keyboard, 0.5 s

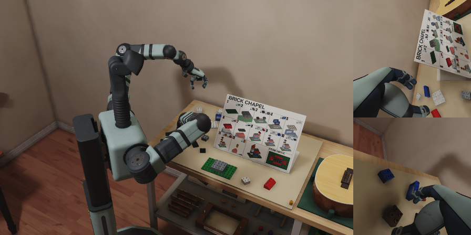R -8 1264 1563, 1 100 0, -10 0 99, 63, tips 13 2 104, 20 77 105, 5 78 105, -8 34 55. L 93 1003 1686, 0 100 0, -96 0 -27, 45, tips 12 -10 104, 20 -68 105, 5 -68 105, -9 -34 55. Base. Camera 1335, -1 58 81, 100 2 0

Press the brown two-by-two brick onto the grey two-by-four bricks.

R> a2 f30 w1 e1 x20 thumb 0 6 0 index 0 -3 0 middle 0 -5 0
